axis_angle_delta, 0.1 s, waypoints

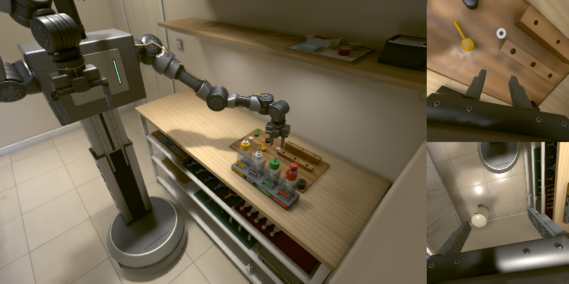R 373 -103 510, 0 0 -100, 0 100 0, 110. L 566 633 105, 6 10 -99, 94 33 9, 45. Base. Camera 1028 -198 819, -60 51 -61, 66 75 -2

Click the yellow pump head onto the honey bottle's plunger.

right position: 0.0 -0.1 0.1
left position: -6.6 1.6 -1.7; rotation: -0.21 0.05 0.98 21.0
base: -0.1 0.0 0.0
